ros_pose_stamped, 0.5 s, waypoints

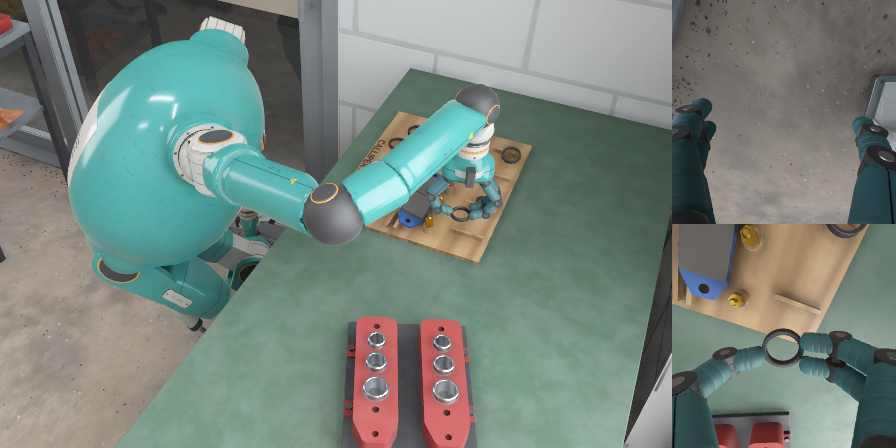R 536 -320 937, 1 0 -100, 99 -12 1, 29, tips 0 -25 129, 12 21 131, -12 20 130. L 85 354 217, 0 0 -100, 0 -100 0, 126, tips 0 75 145, 12 -74 147, -12 -74 147. Base. Camera 242 -1273 1812, 5 73 -68, 100 -7 0
right_pose: {position: {x: 0.5361, y: -0.3197, z: 0.9368}, orientation: {x: 0.749, y: 0.662, z: 0.004, w: 0.004}}
right_gripper: {position: 0.0285}
right_thumb: {thumb_x: 0.0000, thumb_y: -0.0249, thumb_z: 0.1294}
right_index: {index_x: 0.0115, index_y: 0.0210, index_z: 0.1307}
right_middle: {middle_x: -0.0115, middle_y: 0.0204, middle_z: 0.1303}
left_pose: {position: {x: 0.0850, y: 0.3538, z: 0.2169}, orientation: {x: -1.000, y: 0.000, z: 0.001, w: 0.002}}
left_gripper: {position: 0.1261}
left_thumb: {thumb_x: 0.0000, thumb_y: 0.0751, thumb_z: 0.1454}
left_index: {index_x: 0.0115, index_y: -0.0741, index_z: 0.1465}
left_middle: {middle_x: -0.0115, middle_y: -0.0741, middle_z: 0.1465}
base: {forward: 0.0000, left: 0.0000, turn_left: 0.000}

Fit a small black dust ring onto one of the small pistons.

right_pose: {position: {x: 0.4825, y: -0.4970, z: 0.9390}, orientation: {x: 0.749, y: 0.662, z: 0.001, w: 0.005}}
right_gripper: {position: 0.0136}
right_thumb: {thumb_x: 0.0000, thumb_y: -0.0227, thumb_z: 0.1285}
right_index: {index_x: 0.0115, index_y: 0.0181, index_z: 0.1297}
right_middle: {middle_x: -0.0115, middle_y: 0.0191, middle_z: 0.1297}
left_pose: {position: {x: 0.0851, y: 0.3535, z: 0.2171}, orientation: {x: -1.000, y: 0.000, z: 0.001, w: 0.002}}
